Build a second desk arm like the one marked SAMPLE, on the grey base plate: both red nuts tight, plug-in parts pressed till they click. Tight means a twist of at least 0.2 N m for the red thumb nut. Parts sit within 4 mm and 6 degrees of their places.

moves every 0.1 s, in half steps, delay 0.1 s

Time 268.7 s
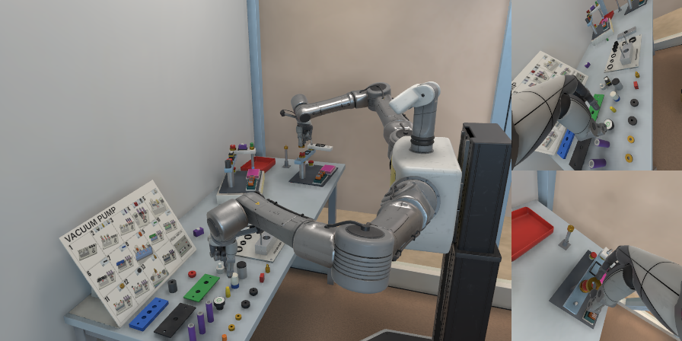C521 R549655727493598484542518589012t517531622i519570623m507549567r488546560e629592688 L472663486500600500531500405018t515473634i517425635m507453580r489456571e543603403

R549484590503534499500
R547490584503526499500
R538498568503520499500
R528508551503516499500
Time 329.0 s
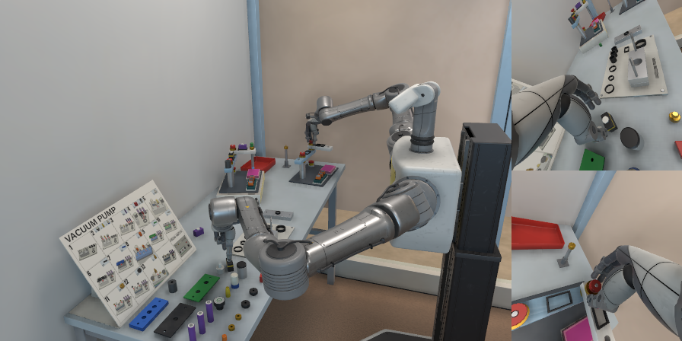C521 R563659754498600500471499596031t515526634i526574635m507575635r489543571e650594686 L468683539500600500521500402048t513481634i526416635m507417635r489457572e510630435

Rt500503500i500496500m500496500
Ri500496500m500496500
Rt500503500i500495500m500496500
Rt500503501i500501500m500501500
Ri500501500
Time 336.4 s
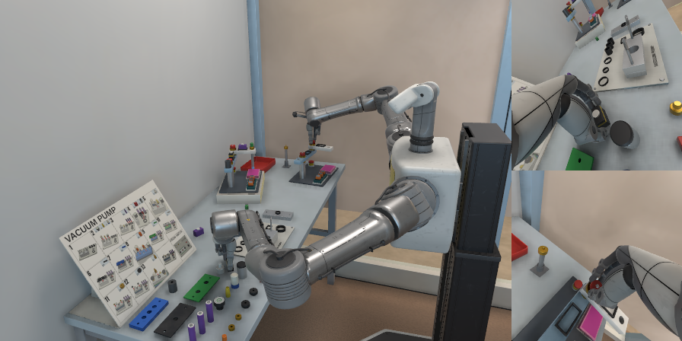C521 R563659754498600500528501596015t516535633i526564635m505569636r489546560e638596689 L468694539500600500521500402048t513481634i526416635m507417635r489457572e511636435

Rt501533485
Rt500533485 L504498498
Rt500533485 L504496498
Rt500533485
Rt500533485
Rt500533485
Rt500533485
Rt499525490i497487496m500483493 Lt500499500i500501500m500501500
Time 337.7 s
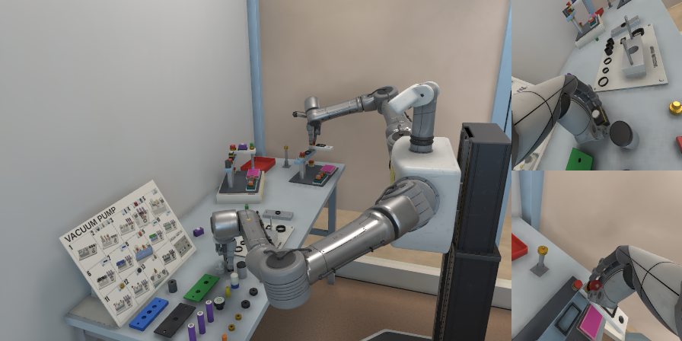C521 R563659753497600500529501596019t516533634i527566635m505571636r489546560e638596689 L468693539500600500521500402040t514477634i526421635m506422635r489457572e511636435

Rt500498500i499502500m500503500 Li500503500m500504500
Rt499494500i499507500m500506500r500499503 Lt500502500i500504500m501500500
Rt499491500i499511499m501506499r500497506 Lm500499500
Rt499493500m501503499r500498508 Lt500493499i500501500m500503499r500500499
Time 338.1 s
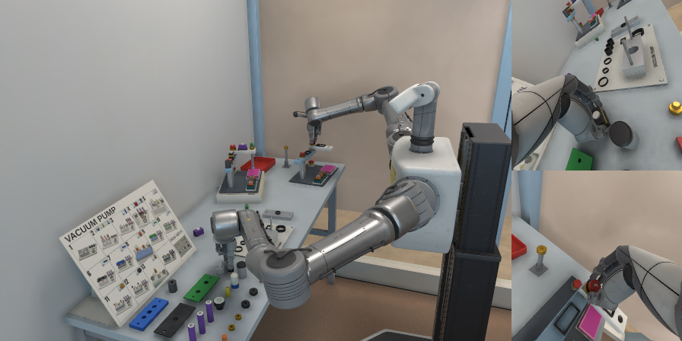C521 R564659753498600500529501596025t515531634i526570636m505574636r489546561e639596688 L468693539500600500521500402037t514477634i526424635m507424635r489457572e510636435

Rt500497500i500503500r500499506 Lt502478495i499507498m499510497r500500497
Rt500500501m501499500r500500505 Lt503465489i498514496m499517494
L501498498t503464488i498518495m499518493r500500497
R501484498t500501500r500500502 L501486498t503465488i498519495m500519493r500500497
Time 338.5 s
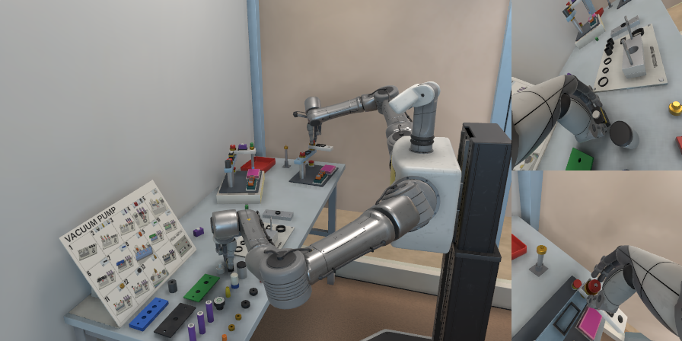C521 R564659753498600500529501596036t514524634i526577635m507577635r489544570e639596688 L468693539500600500521500402032t515474633i525425635m506425635r489456569e511636435

R499470494 L502474504t503465487r500500497
R482456480 L499458526500508500500t503464487r500500497
R461452461 L497452554500516500500t503464487r500499497e467480555
R438464442 L495456581500524500500t503464487r500499497e457482580
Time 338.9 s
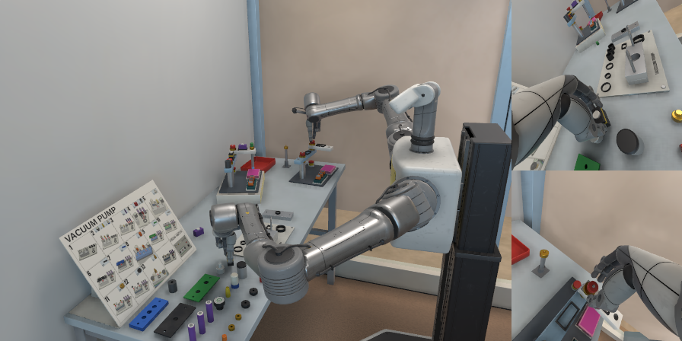C521 R561653751497600500529501596035t514525634i526577635m507576635r489544571e638595688 L468687542500600500517500401032t515474634i526426635m507426635r489456565e509634437

R423482429 L494468596500528500500t503464487r500499497
R417494423499500497500 L496482604500532500500t503464487r500499497
R416500422 L495492609502532501500t503464487
R417504420 L495502609502532501500t503464487r500499499
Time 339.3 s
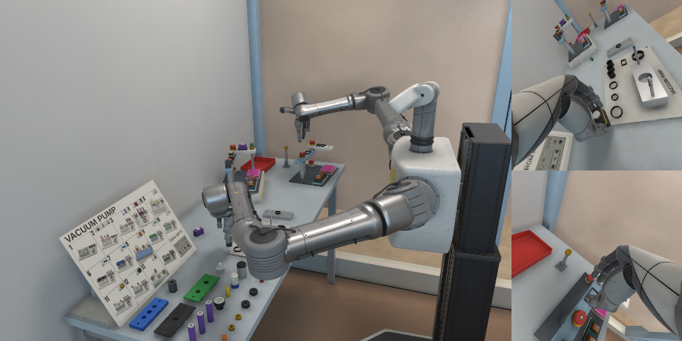C521 R545650737498600500529500596035t514525634i526577635m507576635r489544571e628595689 L466682563501600500496500400032t515474634i526426635m507426635r489455561e501632455

R417506420e419506495 L495508606502530501500t503464487r500499499
R417506420e412504490 L495514606501530503500t503464487
R416504422e410506486 L495518606501532503500t503464487
R416504422e406506481 L495520599502530501500t503464487
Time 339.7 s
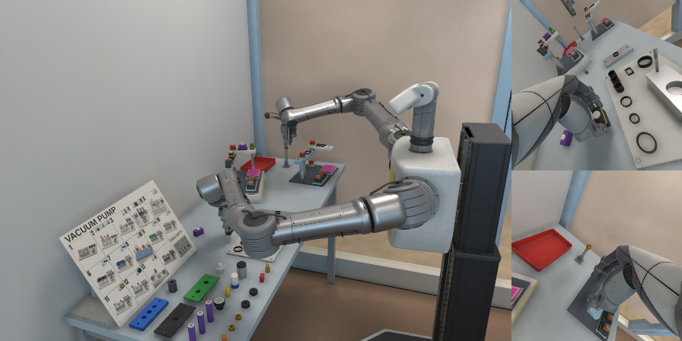C521 R527651721499600500529500596035t514525634i526577635m507576635r489544571e613596688 L465685586501600500473500404032t515474634i526426635m507426635r489454560e496635482

R418506421499500497500 L496522587502524501500t503464487
R417504420 L496524568501518503500t503464487
R417506420 L500524549501514503500t503464487
R418512421 L501522523501508503500t503464487
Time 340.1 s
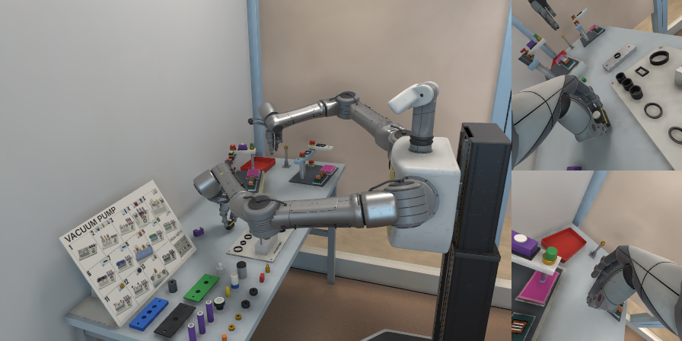C521 R509653705500600500529500596035t514525634i526577635m507576635r489544571e595598684 L464690604501600500457500410032t515474634i526426635m507426635r489454560e499636508

R420518422 L501516506t503464487
R423522425 L501508498t503464487
R429526431e418518450 L502502497t503464487
R443526446 Lt503464487
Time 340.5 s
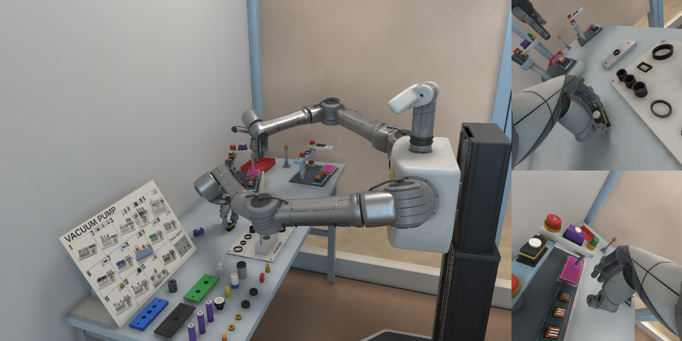C521 R492658690500600500529500596035t514525634i526577635m507576635r489544571e576602676 L464693606500600500455500411032t515474634i526426635m508426635r489454560e502637515

R456522458 Lt503464487
R472516471 Lt503464487
R484508481 Lt503464486
R494502491 Lt503464486
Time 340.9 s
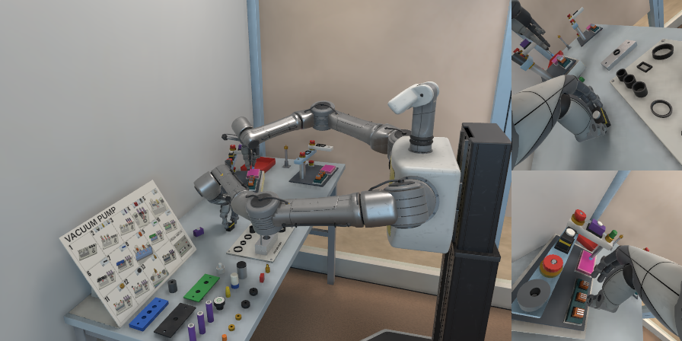C521 R483662682500600500529500596035t514525634i526577635m507576635r489544571e566605669 L464693606500600500455500411032t515474634i526426635m508426635r489454560e501637515

R499498494 Lt503464487
Lt503464487
R502496497501500498500 Lt503464487
Lt503464487
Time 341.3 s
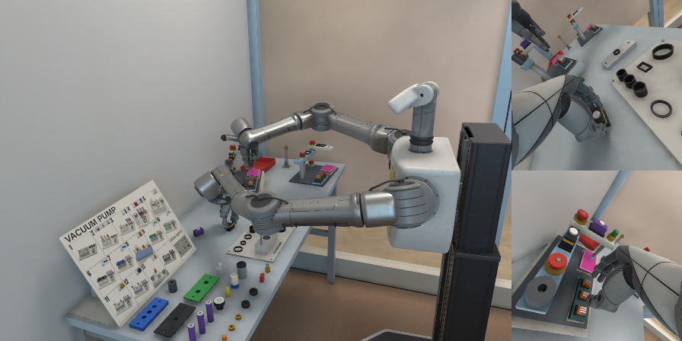C521 R483663681500600500529500596035t514525634i526577635m507576635r489544571e565605668 L464693606500600500455500411032t515474634i526426635m508426635r489454560e501637515

R501498498 Lt503464487
Rt500501500i500499500m500499500 Lt502472491i498513496m499514495
Rt500503500i499498500m500498500 Lt500490498i499504499m500505499
Rt500508499i499496499m499496499r500500498 Lt500501500i500499500m500499500
Rt500501500i500499500m500499500r500500501
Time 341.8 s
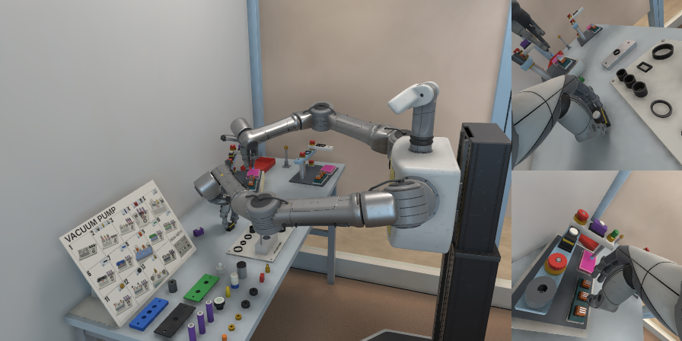C521 R483663682501600500529500596033t515526634i526576635m507575635r489544571e564605667 L464693606500600500455500411033t514474634i526426635m507426635r489454560e501637515

Rt500498500m500501500r500500501 L502502497i500499500m500499500
Lt500500499
Ri500501500 Lt500502500i500497500m500497500
L502498497t499506500i500493500m500493500r500501503
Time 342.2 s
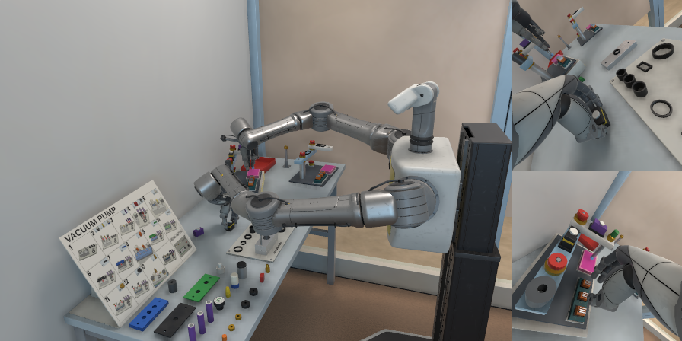C521 R483663682501600500529500596031t515527634i526575635m507575635r489544571e564605667 L464694606500600500455500411037t514477634i526424635m508424635r489454560e502637515

Li500494500r500502506
Lt500503500i500497500m499497500r500503507
R502496494500498500500 L502494497t500499500r500502507
R500496486500494500500 L502486497
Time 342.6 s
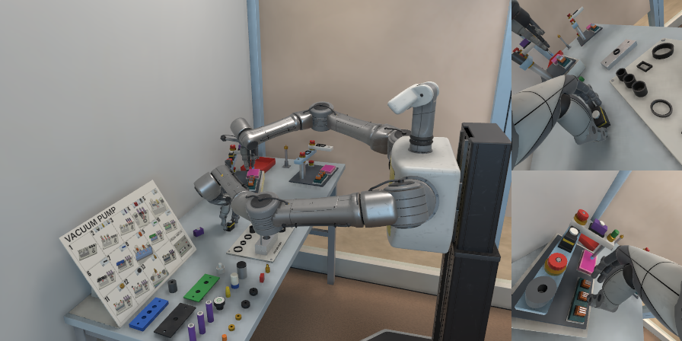C521 R483663682501600500529500596032t515526634i526575635m507575635r489544571e564605668 L464694606500600500455500411048t513482634i526418635m507417635r489456566e502637515

R497496473500488500500 L502472494r500500503
R490494452500476500500 L496454481500498500500
R484492428499464502500 L489444463r500500501e488470472
R481496409499456502500 L475456434500494500500e484478445
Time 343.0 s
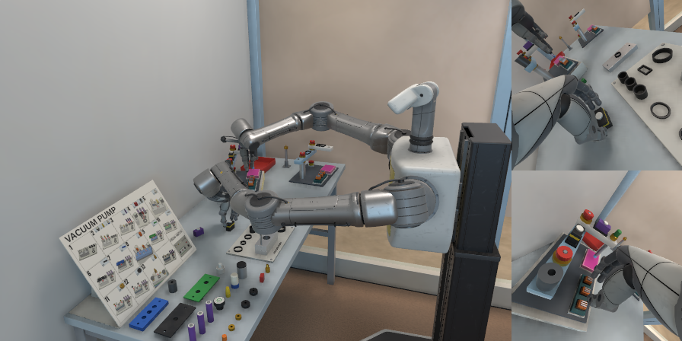C521 R481662676501600500520500598032t515526634i526575635m507575635r489544571e565605668 L463689605500600500456500410046t514480634i526418635m507418635r489457570e500635513

R478502399500452500500 L465476410500492500500e484490428
R478510399500452500500 L460494397501490498500
R477518404500450500500e483506486 L458498395501492498500
R479526407499448502500e485506487 L460500397499492497500
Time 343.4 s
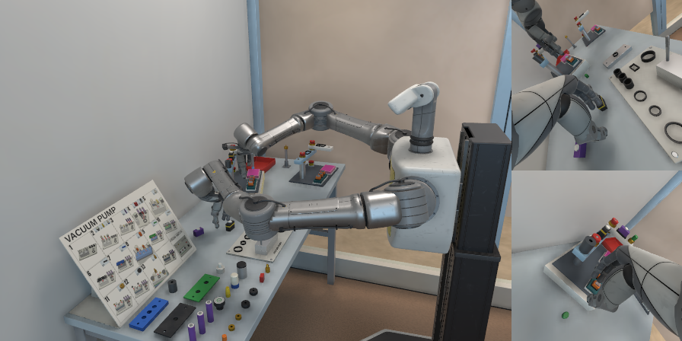C521 R476663657501600501486500599033t515526634i526575635m507575635r489544571e563604666 L456683588499600500460500408046t514480634i526418635m507418635r489457571e497632497

R479530407497446501500 L462496398498492499500
R481536409497448501500 L462500398498490499500
R479540407499450502500 L460498399500490500500
R479542405499450502500 L460500399500492500500e503494451
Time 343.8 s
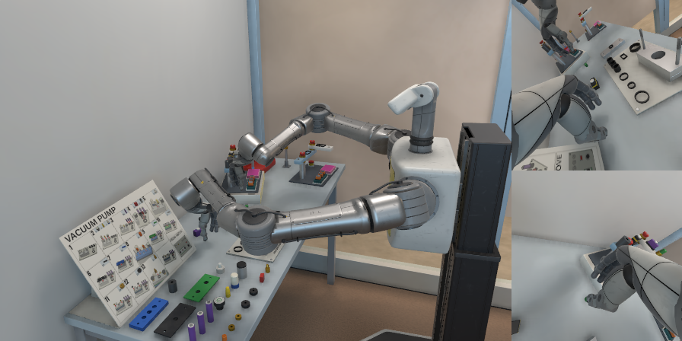C521 R471669638501600500450500587033t515526634i526575635m507575635r489544571e560606663 L447683567500600500466500406046t514480634i526418635m507418635r489457571e496633481

R479542407499450502500 L459498398500492500500
R482540414497454501500e474528475 L462498398498490499500
R483536423497458501500e477526477 L462500398498490499500
R486526436499464502500e480522479 L460498399500490500500
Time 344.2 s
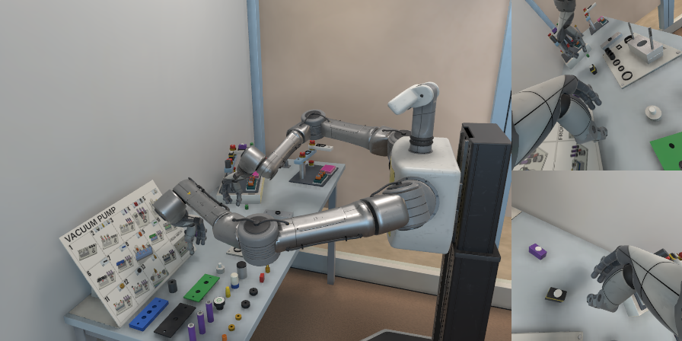C521 R467677620500600501426500567033t515526634i526575635m507575635r489544571e555612659 L439683548500600501472501404046t514480634i526418635m507418635r489457571e497632469

R488522450499472502500e484518481 L459500401500490500500
R493516468499482502500 L465504407497490501500
R497508483497490501500 L469506415
R500502493 L475504431499496502500
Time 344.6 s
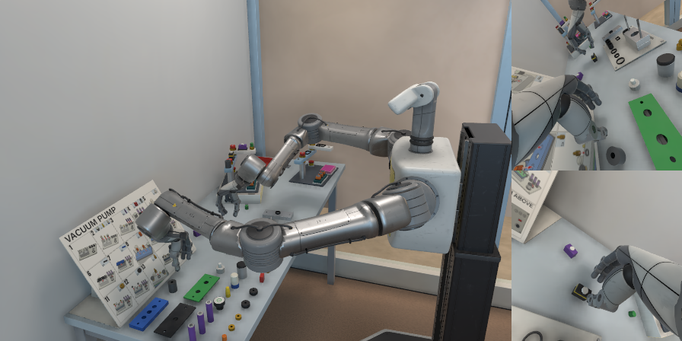C521 R464683607501600501411500546033t515526634i526575635m507575635r489544571e552615655 L430684525501600501480501402046t514480634i526418635m507418635r489457571e499631461

R501500498499498502500 L481504447500496500500
L488504465
L495500479497498501500
L500498490
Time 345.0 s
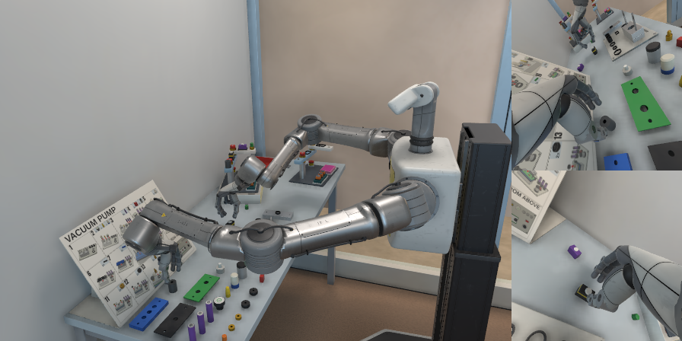C521 R463684606500600500410500544033t515526634i526575635m507575635r489544571e551615655 L425685514501600501482501402046t514480634i526418635m507418635r489457571e499631461

hold
hold
hold
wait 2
R503498502 L505498503
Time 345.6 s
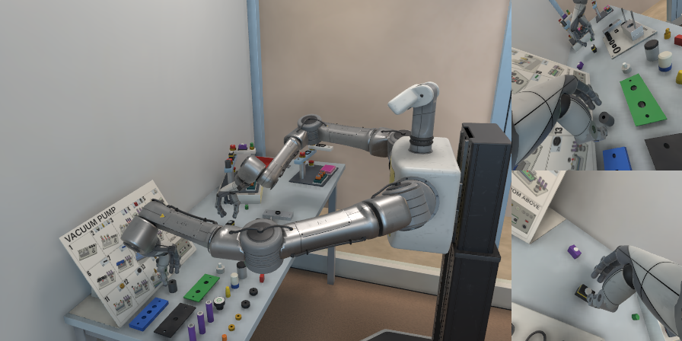C521 R463684606500600500410500544033t515526634i526575635m507575635r489544571e551615655 L424686511501600500483500402046t514480634i526418635m507418635r489457571e499631461

L507498505
R503500502
hold
hold
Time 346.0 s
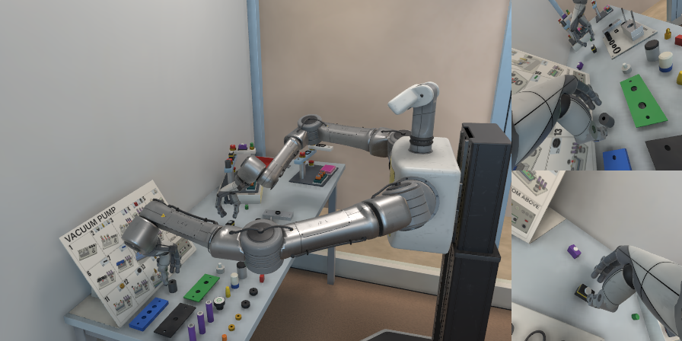C521 R463684606500600500410500544033t515526634i526575635m507575635r489544571e552615655 L424686512500600500483500402046t514480634i526418635m507418635r489457571e499631461

R506508499500502500500
R508522498500504500500
R507538497500504500500
R504544498 L503496502
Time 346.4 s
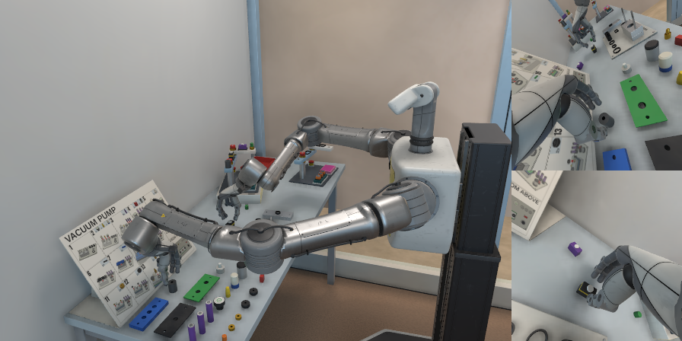C521 R464687606500600500411500546033t515526634i526575635m507575635r489544571e551617655 L424686512500600500483500402046t514480634i526418635m507418635r489457571e499631461

R503538499
R503524502
R503510502
hold
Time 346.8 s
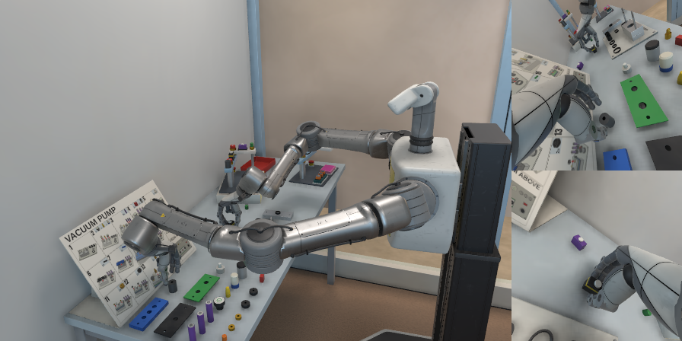C521 R464694606500600500411500546033t515526634i526575635m507575635r489544571e551622655 L424686512501600500483500402046t514480634i526418635m507418635r489457571e499631461

hold
Rt500501500i500499500m500499500
Rt501504500i500496500m500495500
hold
Ri500496500m500495500
Rt500503500i500496500m500495500
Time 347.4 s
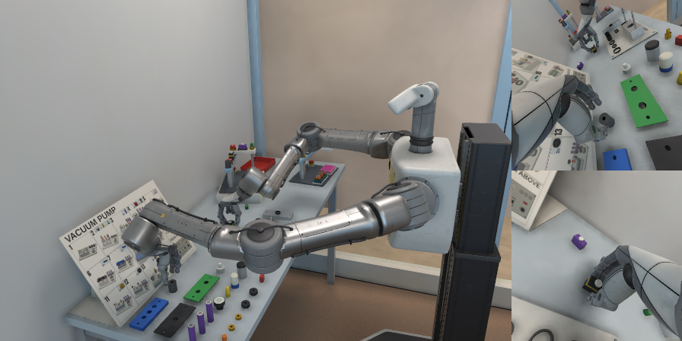C521 R464695606500600500411500546026t515529634i526572635m507571635r489544571e551623655 L424686512501600500483500402046t514480634i526418635m507418635r489457571e499631461

Ri500496500m500495500
Rt500503500i500496500m500495500
Rt500503500i500495500m500495500
Rt500498500i500495500m500500499
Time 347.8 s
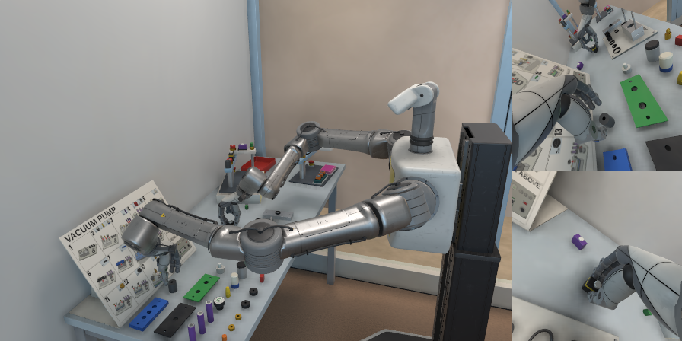C521 R464695606500600500411500546019t515532634i526568635m507566635r489544571e551623655 L424686512501600500483500402046t514480634i526418635m507418635r489457571e499631461

Rt500505499i499498499m500497498
Rt502521494i498492497m499491496r500500497
Rt504534486i498487494m499485493
R502496501t504536484i498483493m499483492r500500497
